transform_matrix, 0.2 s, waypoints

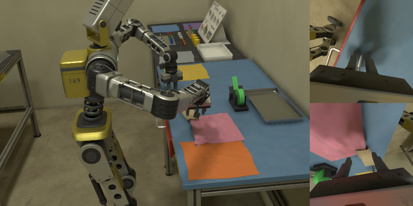R 441 -59 949, 0 57 -82, -100 0 0, 61. L 376 292 894, 2 -5 -100, 96 29 0, 24. Base. Camera 198 -1478 1713, 4 90 -44, 100 -7 -6
right matrix: -0.002 -1.000 0.001 0.441 -0.822 0.002 0.570 -0.059 -0.570 0.001 -0.822 0.949; gripper: 0.061
left matrix: -0.290 0.957 0.018 0.376 0.956 0.291 -0.049 0.292 -0.052 0.003 -0.999 0.894; gripper: 0.024
base: 0.000 0.000 0.000

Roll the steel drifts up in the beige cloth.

right matrix: -0.002 -1.000 0.000 0.441 -0.822 0.002 0.570 -0.059 -0.570 0.001 -0.822 0.950
left matrix: -0.292 0.956 0.019 0.376 0.955 0.293 -0.056 0.292 -0.059 0.002 -0.998 0.894; gripper: 0.009
